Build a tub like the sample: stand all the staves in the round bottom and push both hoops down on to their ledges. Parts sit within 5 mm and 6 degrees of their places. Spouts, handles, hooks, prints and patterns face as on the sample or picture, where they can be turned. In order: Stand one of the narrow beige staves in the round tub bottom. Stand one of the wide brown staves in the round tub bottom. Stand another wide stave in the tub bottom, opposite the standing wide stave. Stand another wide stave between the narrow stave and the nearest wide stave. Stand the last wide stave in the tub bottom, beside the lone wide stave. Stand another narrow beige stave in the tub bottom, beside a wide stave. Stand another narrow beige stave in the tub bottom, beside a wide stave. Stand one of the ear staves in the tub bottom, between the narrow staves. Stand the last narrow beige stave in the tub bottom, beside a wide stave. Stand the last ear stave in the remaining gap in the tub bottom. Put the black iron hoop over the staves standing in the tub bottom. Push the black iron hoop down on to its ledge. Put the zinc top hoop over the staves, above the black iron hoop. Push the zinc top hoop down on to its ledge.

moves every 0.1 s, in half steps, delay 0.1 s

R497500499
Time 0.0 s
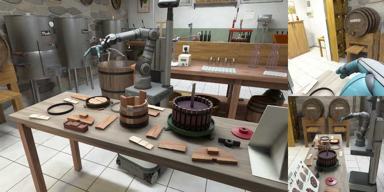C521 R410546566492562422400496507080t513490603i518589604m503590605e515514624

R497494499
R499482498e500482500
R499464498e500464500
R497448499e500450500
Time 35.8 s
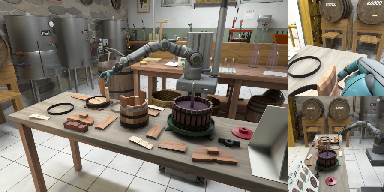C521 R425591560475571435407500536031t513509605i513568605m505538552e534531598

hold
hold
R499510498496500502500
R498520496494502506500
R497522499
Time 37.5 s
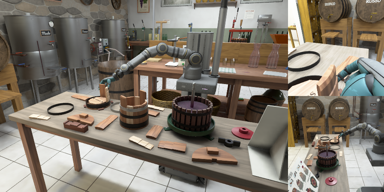C521 R425602559472569433407499537031t513509605i513568605m505538552e531539603

Rt500509499i501492499
Rt500499500i500499500
Ri500501500
R500500500t500498500i500501500
Rt500498500i500502500
Rt500498500i500502500
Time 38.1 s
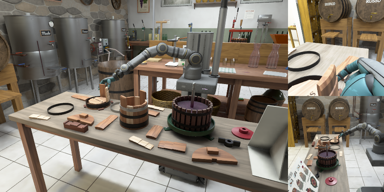C521 R425602559472569433407499537034t513507605i513570605m505538552e531539603

Rt500493500i500508500m500499504
Rt500494500m500500505
Rt500496500i500505500m500500506
Rm500500505
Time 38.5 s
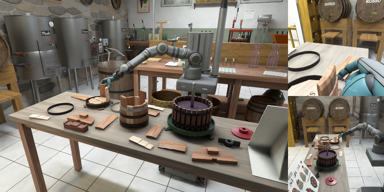C521 R425603560472569433407499537043t513501605i513578605m505537556e531539603

Rm500500504
R501498502m500499503
R507492517500498500500m500500502
R517480541
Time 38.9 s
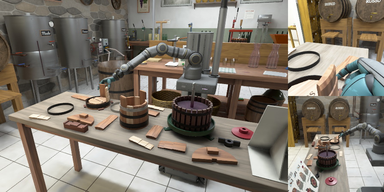C521 R425602560473569433407499537044t513500605i513578605m505537561e531539603

R532476551498490496500m500500501
R548478542498476492500
R559488521499466489500
R566496501499460489500
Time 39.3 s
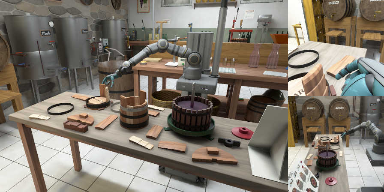C521 R432599568481569430404502529044t513500605i513578605m505537562e534534614

R568502484499458489500
R570504474498458492500
R570506469497458495500
R571508466498458496500
